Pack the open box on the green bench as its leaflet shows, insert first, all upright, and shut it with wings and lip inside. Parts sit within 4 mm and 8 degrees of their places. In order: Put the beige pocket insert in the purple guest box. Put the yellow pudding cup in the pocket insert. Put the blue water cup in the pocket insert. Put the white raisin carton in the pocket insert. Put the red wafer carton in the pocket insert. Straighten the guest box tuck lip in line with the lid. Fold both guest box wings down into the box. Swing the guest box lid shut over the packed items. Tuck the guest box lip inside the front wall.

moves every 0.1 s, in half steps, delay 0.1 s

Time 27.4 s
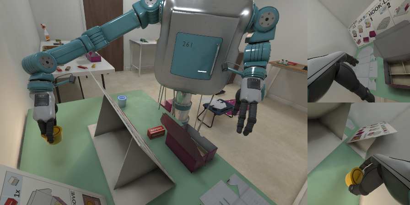C531 R425583343492600501540504408030t515517624i516579625m507544563e435523431 L575560346503599490534508594096t515512623i521394624m504394625e626560408

R542398494502486498500
R548400495500486498500
R550402497500488498500
R554404496502488498500
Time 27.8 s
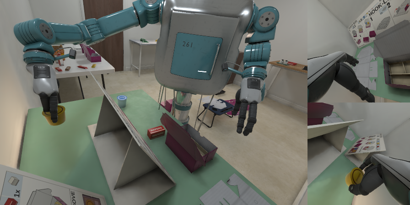C531 R433561342493600500549503413030t515517624i516579625m507544563e431517432 L575560346503599490533508594096t515512623i521394624m504394625e626560408

R560406495502486498500
R566412496499486496500e500472476
R573418501499486496500
R582430505500484498500
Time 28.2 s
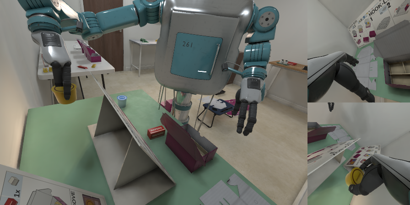C531 R446541341494600499557503418030t515517624i516579625m507544563e430511428 L575560346503599490533508594096t515512623i521394624m504394625e626560408

R591444510500482500500
R598464514502482500500
R605484519502484500500
R606502523500484500500
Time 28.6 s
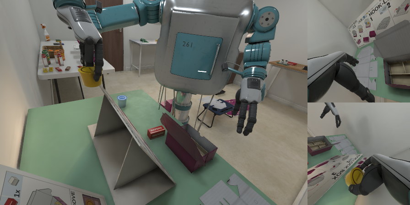C531 R465529343495600499567503426030t515517624i516579625m507544563e432509423 L575560346503599490533508594096t515512623i521394624m504394625e626560408

R606516525500484500500
R604524525500484498500
R604528525500484498500
R602532526500484500500
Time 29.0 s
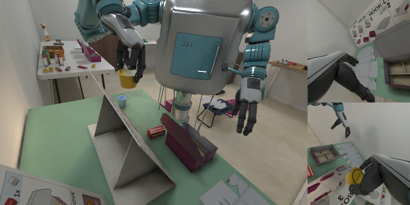C531 R488532348494600498575503434030t515517624i516579625m507544563e437512418 L575560346503599490533508594096t515512623i521394624m504394625e626560408

R600534526500486502500
R600536524500486500500
R600542524500486500500
R596548525500486500500e544528474
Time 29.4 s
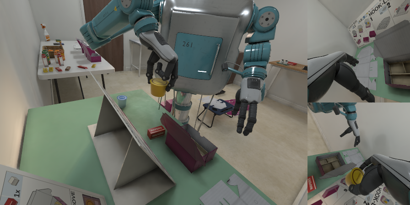C531 R510539354494600498582504443030t515517624i516579625m507544563e444518411 L575560346503599490533508594096t515512623i521394624m504394625e626560408

R592552524500486500500e545530477
R583564521498486500500e546536483
R575576519498486500500
R556588514500486500500
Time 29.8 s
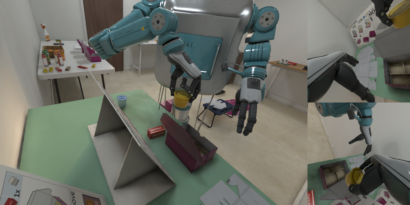C531 R530551359493600497587504451030t515517624i516579625m507544563e454525406 L575560346503599490533508594096t515512623i521394624m504394625e626560408

R534598510500488500500
R515602505500492500500
R504598501498494500500
R500578500498494498500
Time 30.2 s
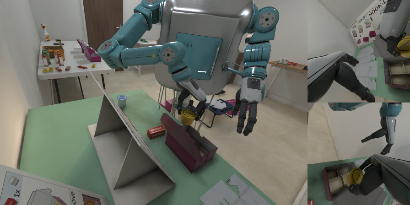C531 R539571361493600496591505459030t515517624i516579625m507544563e460534409 L575560346503599490533508594096t515512623i521394624m504394625e626560408

R498554500
R498528500500498500500
R500508500
hold
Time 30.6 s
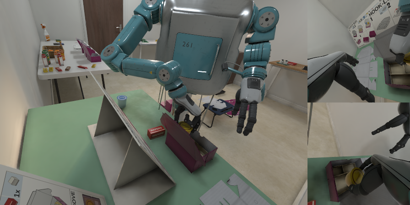C531 R539584361494600496592504462030t515517624i516579625m507544563e461538412 L575560346503599490534508594096t515512623i521394624m504394625e626560408

hold
R498524502498500500500
R499550504496500501500
R499564504
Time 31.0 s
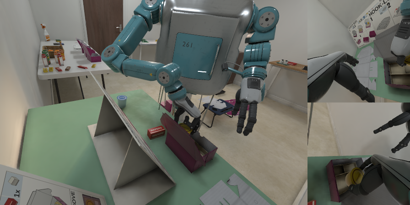C531 R539588361493600495592504462030t515517624i516579625m507544563e462539413 L575560346503599490534508594096t515512623i521394624m504394625e626560408

R500566500
R500556500
R500540500
R500528500
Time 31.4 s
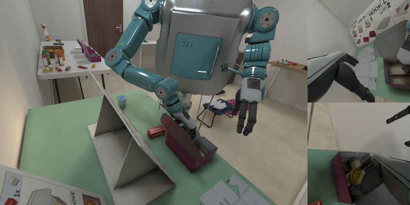C531 R539600361493600494592504462030t515517624i516579625m507544563e464543416 L575560346503599490533508594096t515512623i521394624m504394625e626560408

R500520500
hold
R500502500t499505500i500494500m500501499
Rt500502500i500498500m500501500
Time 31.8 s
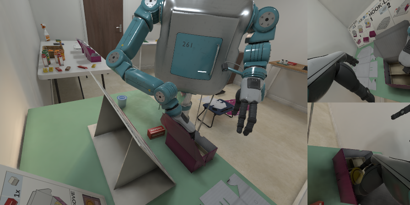C531 R539604361493600494592504462030t515517624i516579625m507544563e465544417 L575560346503599490534508594096t515512623i521394624m504394625e626560408

Rt500499500i500501500m500499500
Ri500501500m500499501
Rt500498500i500502500
Rt500498500i500503500
